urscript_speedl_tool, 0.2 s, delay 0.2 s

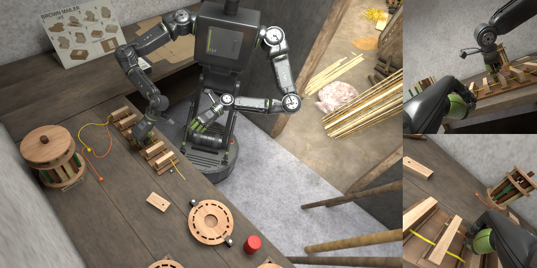R -173 961 695, 1 100 0, -74 0 -68, 0, tips 15 38 124, 16 54 126, 6 44 74, -10 40 66, -22 40 59. L 34 924 764, -56 77 -30, 43 58 69, 0, tips 16 -41 124, 24 -50 125, 6 -50 125, -10 -41 60, -22 -40 55. Base. Camera 1001, 7 77 63, 100 -9 0

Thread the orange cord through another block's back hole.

speedl(in_tool([0.036, 0.000, 0.004, 0.00, 0.07, 0.00]), a=5) # right
rq_move(255) # right
set_thumb([0.000, 0.016, -0.002]) # right
set_index([0.000, 0.000, 0.000]) # right
set_middle([0.000, 0.000, 0.000]) # right
set_ring([0.000, 0.000, 0.000]) # right
set_little([0.000, 0.000, 0.000]) # right
speedl(in_tool([0.000, 0.000, 0.000, 0.00, 0.00, 0.00]), a=5) # left
rq_move(255) # left
set_thumb([0.000, 0.000, 0.000]) # left
set_index([0.000, 0.000, 0.000]) # left
set_middle([0.000, 0.000, 0.000]) # left
set_ring([0.000, 0.000, 0.000]) # left
set_little([0.000, 0.000, 0.000]) # left
set_base([0.000, 0.000, 0.00])
